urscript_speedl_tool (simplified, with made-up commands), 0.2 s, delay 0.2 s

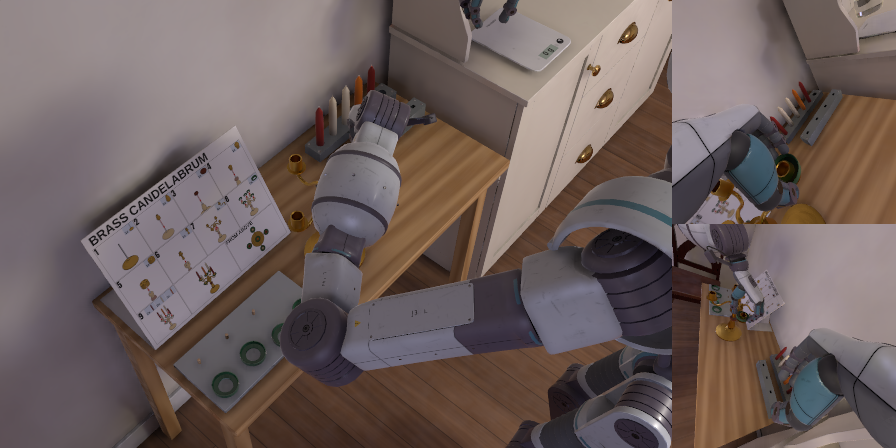R 332 1079 1396, 1 100 -1, -99 1 -14, 37, tips 22 29 153, 30 87 155, 5 87 155. L 65 1245 1149, 1 100 0, 32 0 -95, 49, tips 21 -22 153, 30 -91 155, 5 -91 154. Base. Camera 1485, 0 79 61, 100 1 0

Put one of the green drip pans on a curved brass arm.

right: speedl(in_tool([0.000, 0.000, 0.000, 0.00, 0.00, 0.00]), a=5)
right: rq_move(175)
right: set_thumb([0.000, 0.000, 0.000])
right: set_index([0.000, 0.000, 0.000])
right: set_middle([0.000, 0.000, 0.000])
left: speedl(in_tool([-0.003, 0.000, 0.021, 0.00, 0.00, 0.00]), a=5)
left: rq_move(182)
left: set_thumb([0.000, 0.000, 0.000])
left: set_index([0.000, 0.000, 0.000])
left: set_middle([0.000, 0.000, 0.000])
set_base([0.000, 0.000, 0.00])
